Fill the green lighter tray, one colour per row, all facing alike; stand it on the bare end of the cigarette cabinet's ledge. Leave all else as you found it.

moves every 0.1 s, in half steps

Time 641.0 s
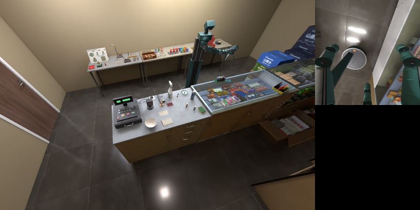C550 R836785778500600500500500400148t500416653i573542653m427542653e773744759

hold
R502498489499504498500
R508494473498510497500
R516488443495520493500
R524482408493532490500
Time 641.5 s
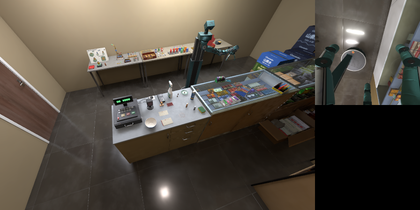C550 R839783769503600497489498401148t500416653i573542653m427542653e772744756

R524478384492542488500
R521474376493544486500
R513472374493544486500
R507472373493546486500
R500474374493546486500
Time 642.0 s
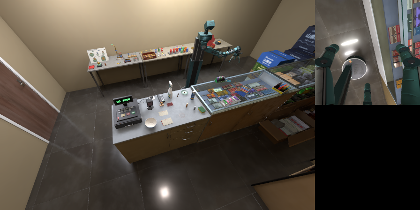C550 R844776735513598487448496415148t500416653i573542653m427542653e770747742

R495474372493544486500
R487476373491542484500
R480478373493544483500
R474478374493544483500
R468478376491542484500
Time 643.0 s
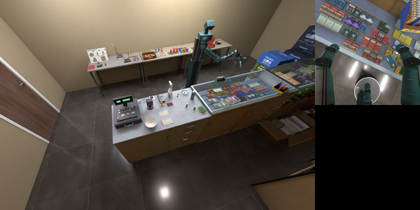C550 R825764667522589459403514478148t500416653i573542653m427542653e754756717

R431480392490540482500
R424482397487538482500
R419482403487538482500
R412484408487538482500
R407484411487538482500
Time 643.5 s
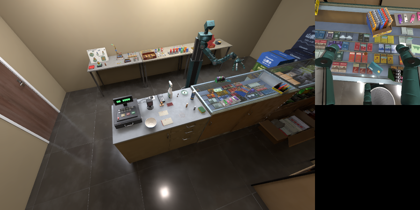C550 R803759639519580443405530511148t500416653i573542653m427542653e743763709

R402488417486536483500
R396488423485536481500
R393488430485536481500
R390490435483534483500
R384490444481534484500
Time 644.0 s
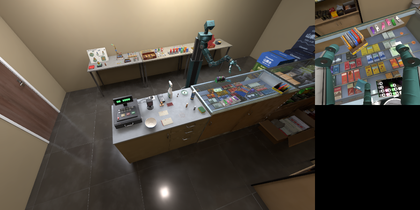C550 R773755619510568427420549535148t500416653i573542653m427542653e729771705

R381490451481534484500
R382488460481532486500
R384488469481530486500
R405488478483524490500
R435490487488516494500
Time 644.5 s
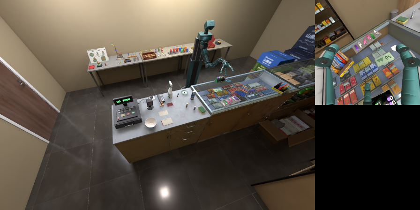C550 R746752610499556417437564544148t500416653i573542653m427542653e716779707

R467494494493510497500
R489498498
hold
hold
R500502500499500503500
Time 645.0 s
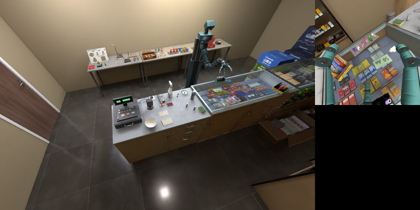C550 R741751610496553415439566545148t500416653i573542653m427542653e714780708

R493502497498500511500t500506500i495497500m505497500
R487502492498502526500t500512500i490494500m510494500
R479500483497502546500t500511500i490494500m510494500
R474496477497502566500t500509500i491495500m509495500
R472490473496500578500t500506500i491495500m509495500
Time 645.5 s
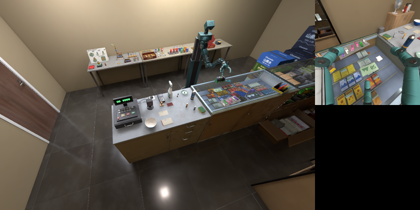C550 R735750605474544414419538544123t500430653i561535653m440535653e716778706

R476486473496498583500t500505500i497498500m503498500
R485482474498494584500t500505500i497498500m503498500
R493476476499492583500t500497500i498499500m502499500
R502476474501488582500t500500501i492495500m508495500
R509476474502484581500t500501500i498499500m502499500
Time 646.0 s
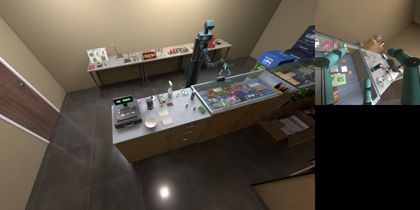C550 R732744598457515411412468537110t500432653i553531653m447531653e719773702

R517478476504482583500t500502500
R525482476505480581500t500507499i495497500m505497500
R535488476507476580500t500502499i501501499m499501499
R541494479509472579500t500502500i498499500m502499500
R545500481510470578500t500499500i504502500m496502500
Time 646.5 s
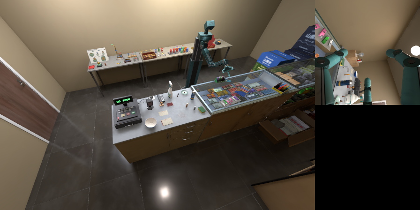C550 R741740592476493403454413518106t500437653i552530653m448530653e722768699

R549506483512470577500
R551514486513466576500
R551524489515464575500
R551532494518462572500
R549538500520460571500
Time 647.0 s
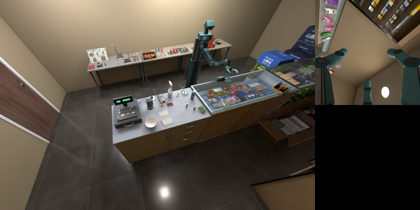C550 R755746589509500400513401501109t500437653i554531653m446531653e725763696

R546546507523458569500
R542552515525456568500
R535554522527456567500
R529558528530454564500
R521558537532452563500
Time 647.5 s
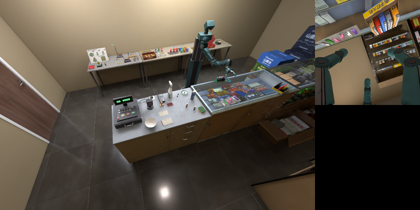C550 R767763595538543418574433499109t500437653i554531653m446531653e729757693

R512558545534452559500
R504556551537450557500
R497552558539450556500
R488546564539448553500
R480540570542448551500
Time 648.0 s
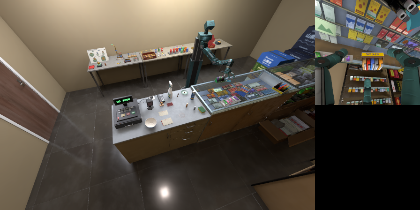C550 R766778612533585460594475525109t500437653i554531653m446531653e732751691

R472530573546448549500
R466522574549448546500
R461514573548450542500
R460510569546454539500
R469512550535466527500
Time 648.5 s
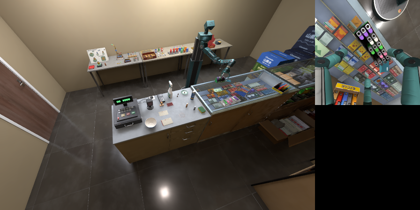C550 R755783632503599510580492559109t500437653i555531653m446531653e734745690

R482516530523478516500
R490514514510490508500
hold
hold
hold
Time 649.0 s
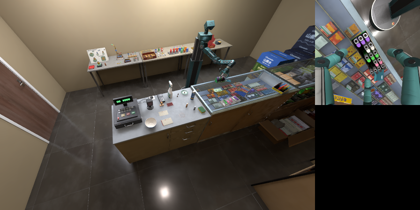C550 R753786635497599517577491564109t500437653i555531653m446531653e735745690

R500512500500500500500
R500528500
R500546500
R499556498
R499562498500498500500
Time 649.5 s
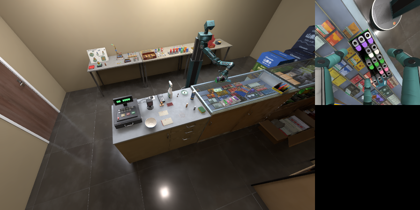C550 R753796635497598517576491564109t500437653i555531653m446531653e734748691

R500562500
R500548500
R500534500
R500518500
hold
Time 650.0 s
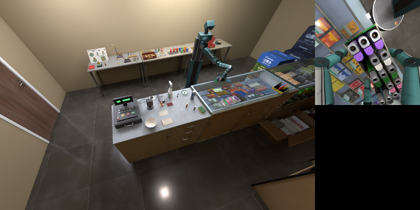C550 R753806635497598517576491564109t500437653i555531653m446531653e734750692

hold
Rt500505500i498499500m502499500
Rt500511500i493496500m507496500
Rt500513500i490494500m510494500
Ri490494500m510494500
Ri490494500m510494500
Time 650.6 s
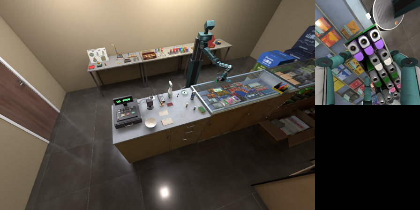C550 R753806635497598517576491564086t500449653i545526653m455526653e734750692

Rt500503500i490494500m510494500
Rt500505500i501500500m505497500
hold
Rt500505499m504497499
Rt500505499m505497499
Rt500505500i500500499
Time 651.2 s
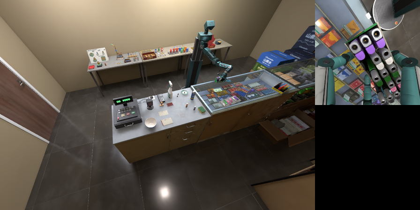C550 R753806635497598517576491564080t500455652i547527653m460523652e734750692

Rt500505500m504497500
Rt500502500i496498500
Rt500505499i490494500m508496499
Rt500508498i485491499m512493497
hold
Rt500510498i484491498m513493497
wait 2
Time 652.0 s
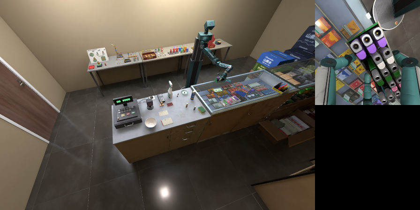C550 R753806635497599517576492564071t500462652i547527653m466519652e734751692

hold
hold
R499490503e500490500
R498474501e500474500
R500456500e501458497
R500446500e501454497
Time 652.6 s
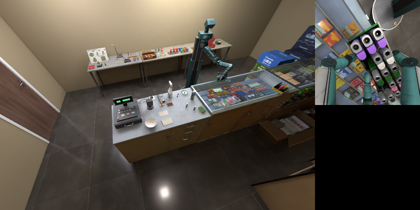C550 R753801635497598517576491564070t500462652i547527653m467519652e733746692

R500444500e502456499
R498454501e500460500
R498464501e500458500
R500476500e500462500
hold
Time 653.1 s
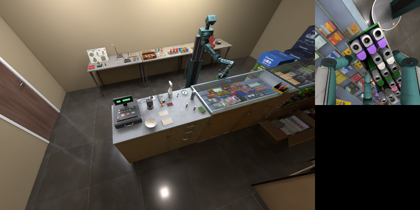C550 R753790635497599517576492564070t500462652i547527653m467519652e734735692

hold
hold
hold
hold
R498486501
R494476502
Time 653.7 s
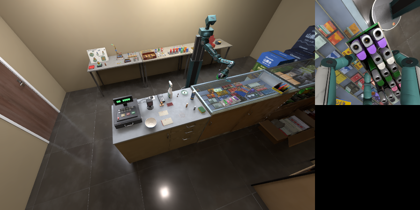C550 R753789635497599517576492564070t500462652i547527653m467519652e734735692

R471472503
R442474508502498499500
R415486515502496499500
R397500520500494500500
R393508525500494500500
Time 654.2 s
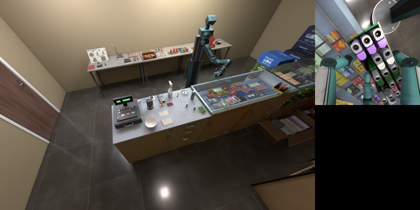C550 R736785638497599517574491567070t500462652i547527653m467519652e723748696

R397508530501494502500
R400510538501492502500
R403512543501492502500
R405512549500494500500
R409512551500494500500
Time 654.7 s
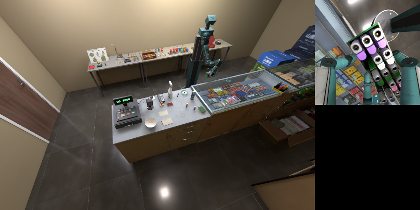C550 R709788648496599516570491571070t500462652i547527653m467519652e708764705

R420510550501494502500
R436508544503494501500
R457506532
R476504521501498502500
R491502508
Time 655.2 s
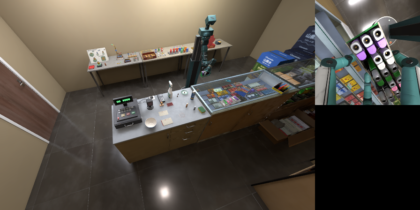C550 R694791659495599516567491574070t500462652i547527653m467519652e700771714

hold
R500498500
hold
hold
B502500496
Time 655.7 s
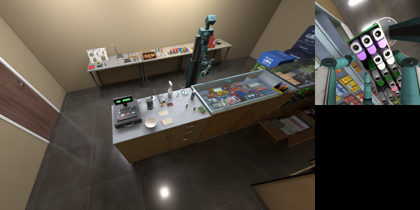C550 R693791659495598517567491574070t500462652i547527653m467519652e699772715

B504500489
B507500481
B510500473
R498500497 B514500465
R496500498 B517499458
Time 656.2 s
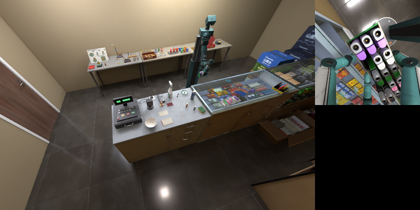C550 R682791654496598517573491567070t500462652i547527653m467519652e694772710

B519499451
B521499446
B523499441
B526498435
B528498430
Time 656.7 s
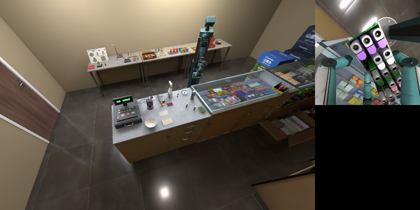C550 R653791647500598517587491549070t500462652i547527653m468519652e678772699

B529498427
B530498424
R498498501 B531498421
B532497419
B532497417
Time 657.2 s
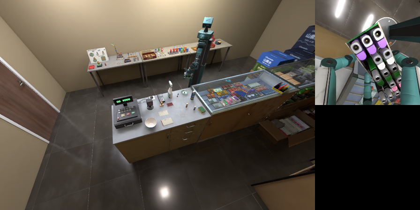C550 R613791648505598517597491521070t500462652i547527653m468519652e653772690

B533497418
R498498501 B533497419
B532497420
B531497421
B530497424
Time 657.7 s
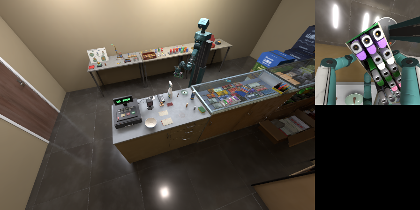C550 R574791661510598514599491490070t500462652i547527653m468519652e625772689

B529498428
B528498432
B526498435
B524498439
B521498446
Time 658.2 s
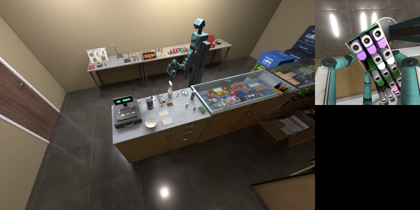C550 R546791680514598511594491466070t500462652i547527653m468519652e603772695

R503498501 B519498452
B516499458
B514499466
B511499472
R502498499 B508499479
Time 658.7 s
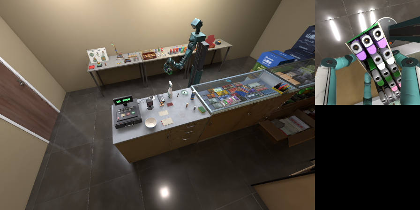C550 R534791693515598509588491454070t500462652i547527653m468519652e590772700

B504499486
R503498498
B502499497
B505499498
B509499500
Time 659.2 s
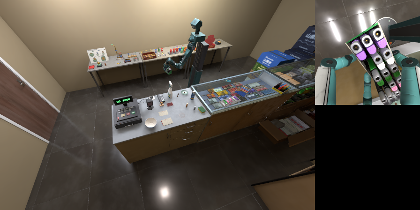C550 R532791694515599509587491452070t500462652i547527653m468519652e588772701

B512499502
B515499503
B519499504
B523499504
B526499506
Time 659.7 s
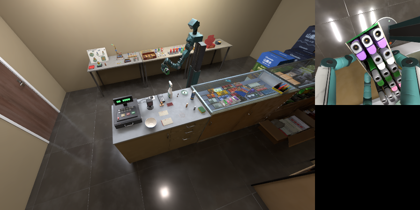C550 R522791693515598509587491451070t500462652i547527653m468519652e579772700

B529500508
B532500510
R497498499 B535500510
B538500509
B542501509
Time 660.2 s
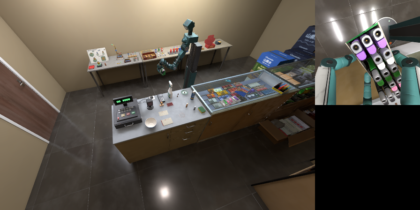C550 R503791689515598509587491452070t500462652i547527653m468519652e561771696

B545501509
B547501508
B550501507
B553502506
B555502505
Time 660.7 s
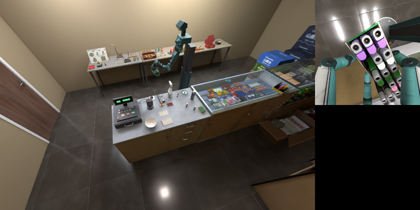C550 R480791682515598509588491453070t500462652i547527653m468519652e536771689

B557502503
B560501502
B562501501
B564501501
B566501502
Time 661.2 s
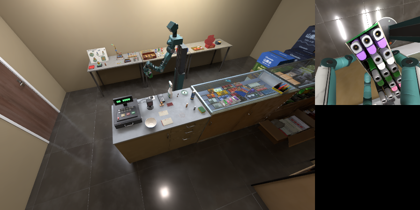C550 R445791671515598509588491454070t500462652i547527653m468519652e504771680

B568501501
B569501500
B570501500
B572501500
B573501500
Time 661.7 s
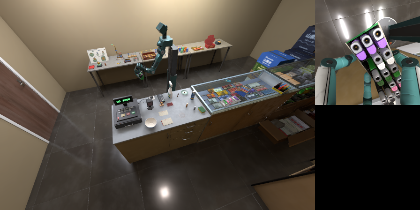C550 R408791661515598509589491455070t500462652i547527653m468519652e467771670

B574501500
B575501500
B575501500
B575500500
B576500500
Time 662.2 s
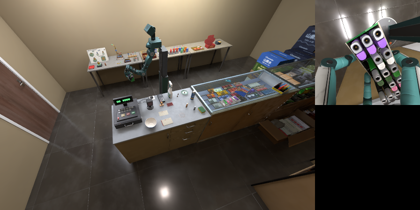C550 R368791650515598510589491455070t500462652i547527653m468519652e428771660

B577500501
B577501502
B576501502
B575500501
B575500500
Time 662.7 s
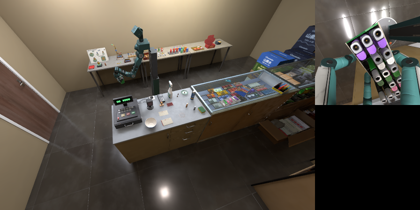C550 R328791638515598510589491456070t500462652i547527653m468519652e388771648

B575500502
B574500502
B572500502
B571500502
B571501502
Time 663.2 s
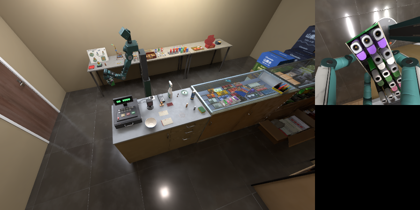C550 R290791626515598510590491456070t500462652i547527653m468519652e349771637

B569501502
B567500501
B565500500
B564500501
B562500502
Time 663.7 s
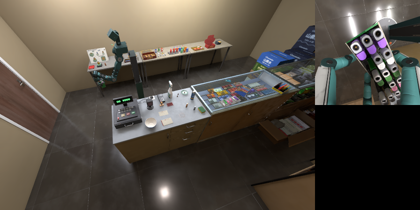C550 R255791616514598510590491457070t500462652i547527653m468519652e314771627

B560500501
B557500502
B554500502
B552500501
B550500501
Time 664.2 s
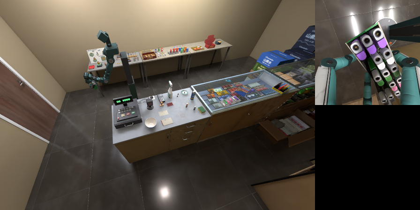C550 R227791606514598510590491457070t500462652i547527653m468519652e285771618

B547500501
B544500501
B541500501
B538500501
B535500501
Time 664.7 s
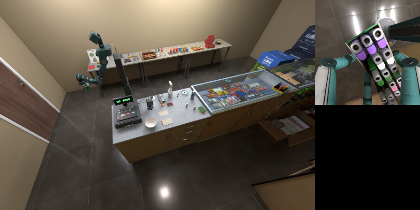C550 R205791599514598510590491458070t500462652i547527653m468519652e262771611

B532500501
B529500501
B525500501
B522500501
B519500501
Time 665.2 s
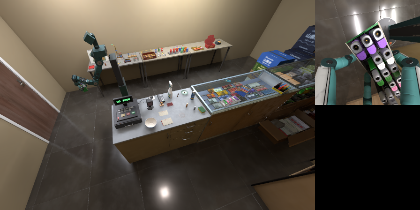C550 R191791595514598510590491458070t500462652i547527653m468519652e248771606

B515500501
B511500501
B508500501
B505500501
hold
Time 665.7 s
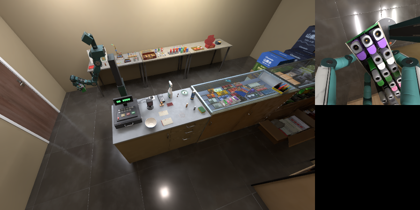C550 R187791594514598510590491458070t500462652i547527653m468519652e242771604

hold
B500500500
B502500501
B506500504
B510500509
